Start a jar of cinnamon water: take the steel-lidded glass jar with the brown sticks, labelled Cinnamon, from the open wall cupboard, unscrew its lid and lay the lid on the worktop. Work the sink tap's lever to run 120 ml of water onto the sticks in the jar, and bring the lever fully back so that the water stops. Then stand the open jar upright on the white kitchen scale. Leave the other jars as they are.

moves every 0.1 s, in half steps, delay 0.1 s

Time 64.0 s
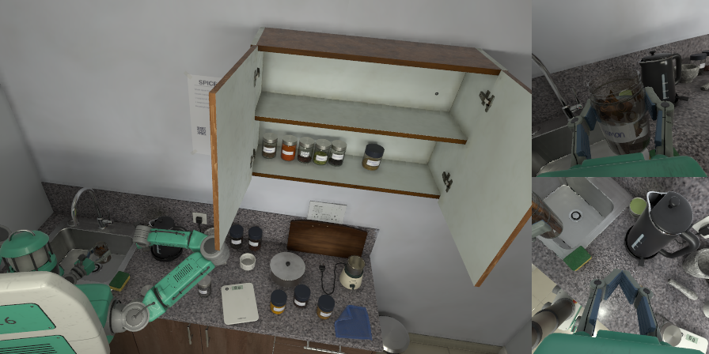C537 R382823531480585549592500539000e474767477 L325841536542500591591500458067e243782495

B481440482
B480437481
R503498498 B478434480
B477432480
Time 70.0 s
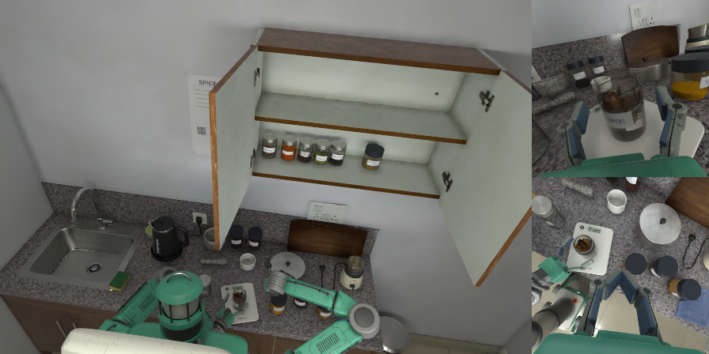C537 R525823482492585552599500516000e600766409 L487872492547500588588500453096e409814477

L469464444
L470448446
L472432454
L477426460e498458504
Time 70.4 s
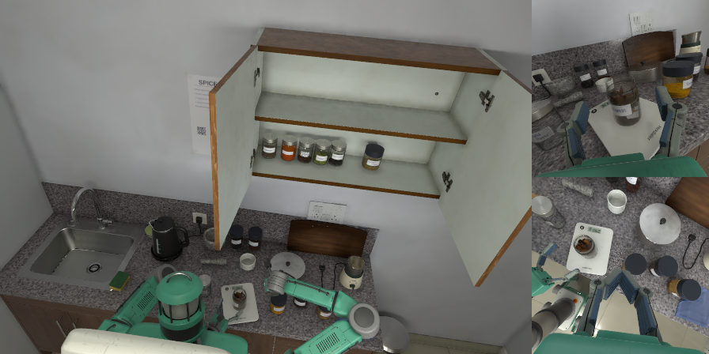C537 R525823482492585552599500516000e600766409 L482863481547500588588500453095e407810478

L486448476
hold
hold
hold
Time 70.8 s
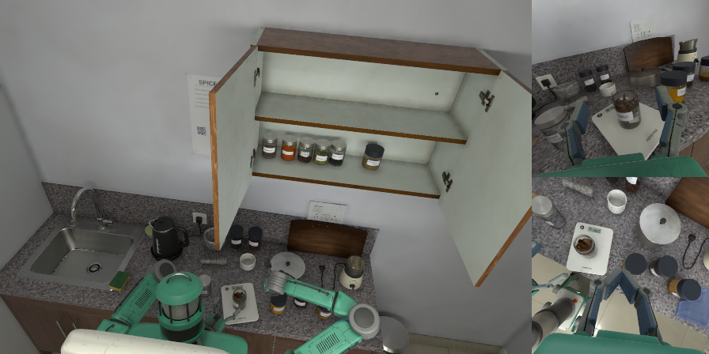C537 R525823482492585552599500516000e600766409 L480856478547500588588500453096e407805478

hold
hold
R498496497500500500540
R496498498500500500540
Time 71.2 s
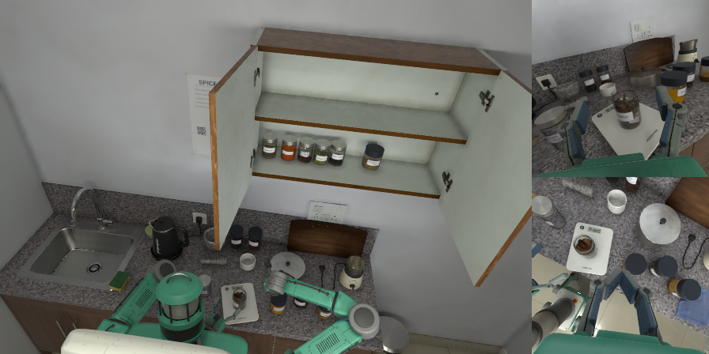C537 R525823482492585552599500515000e600766409 L480857478547500588588500453096e407806478

R496498498500500500540
R497496499500500500540
R499496498500500500540
R498496497500500500540
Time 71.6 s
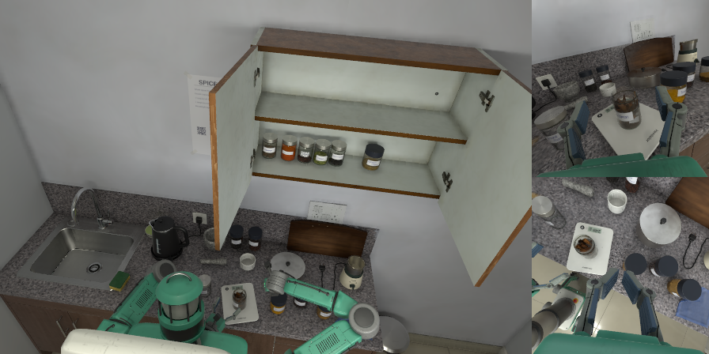C537 R525823482492585552599500515047e600766409 L480857478547500588588500453096e407806478

R496498498500500500540
R496496498502500499540
R497496499502500499528
hold
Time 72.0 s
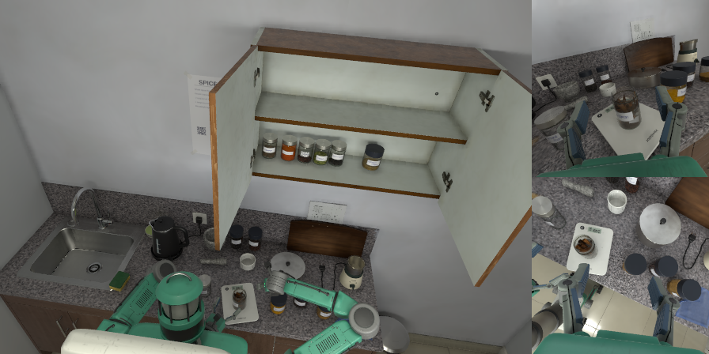C537 R525823482492585553599500515090e600766409 L480857478547500588588500453096e407806478

hold
hold
hold
hold
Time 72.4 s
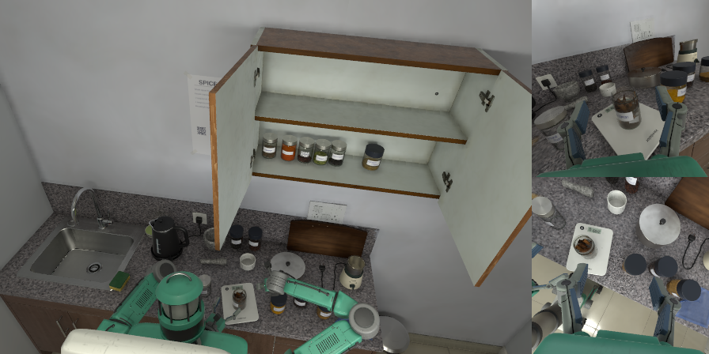C537 R525823482492585553599500515090e600766409 L480857478547500588588500453096e407806478

hold
hold
hold
hold
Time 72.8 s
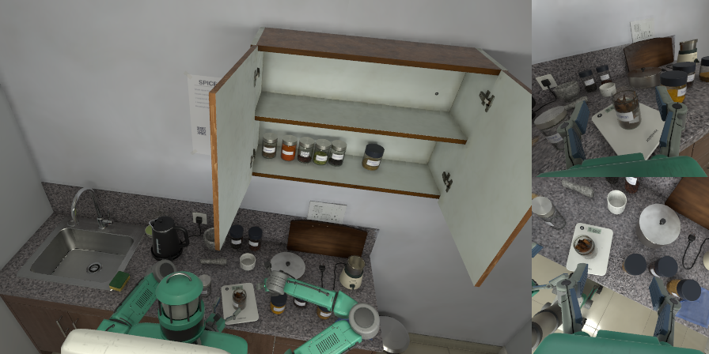C537 R525823482492585553599500515090e600766409 L480857478547500588588500453096e407806478

hold
hold
hold
hold
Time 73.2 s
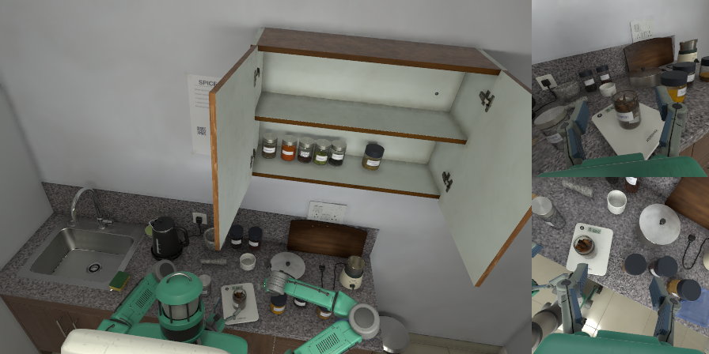C537 R525823482492585553599500515090e600766409 L480857478547500588588500453096e407806478

hold
hold
hold
hold
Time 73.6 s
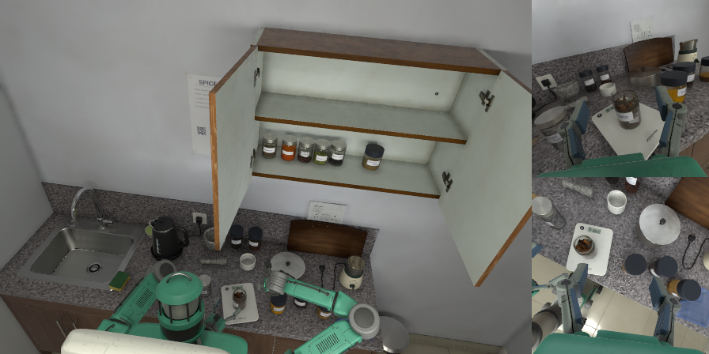C537 R525823482492585553599500515090e600766409 L480857478547500588588500453096e407806478

done
